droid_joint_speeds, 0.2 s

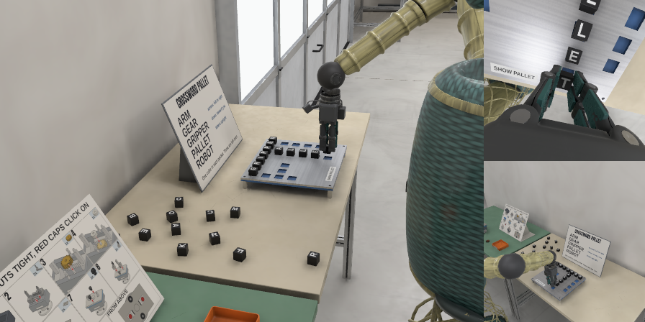R joints 150 56 14 126 -76 -57 32, 567 -384 96, 0 1 -100, 22 -97 -1, 24. Torso joints 633. Base. Camera -72 1139 833, 49 -76 -43, -85 -52 -4

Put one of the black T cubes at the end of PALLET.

[-0.09, 0.02, -0.03, 0.00, -0.13, 0.08, 0.01, 1.00, 0.015, 0.000, 0.000, 0.00]
